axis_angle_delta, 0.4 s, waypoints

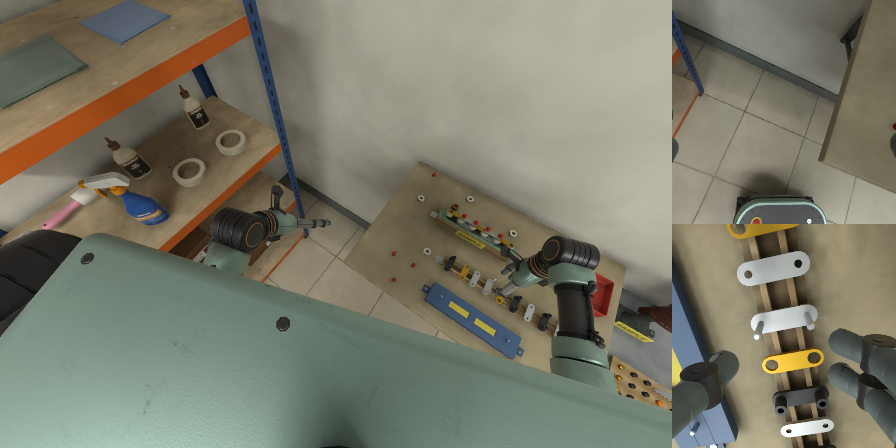R 432 -402 949, -1 0 -100, 88 -47 0, 54, tips 0 -37 146, 12 35 147, -12 35 147. L 393 204 1095, 60 -17 -78, -2 -98 20, 126, tips 0 75 145, 12 -74 147, -12 -74 147. Base. Camera 113 17 1687, 44 13 -89, 29 -96 0

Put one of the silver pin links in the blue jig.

right position: -0.2 0.2 -5.3; rotation: 0.18 -0.19 -0.96 1.8; gripper: 5.5; thumb: 0.0 0.0 0.0; index: 0.0 0.0 0.0; middle: 0.0 0.0 0.0
left position: 0.0 0.0 0.0
base: 0.0 0.0 0.0
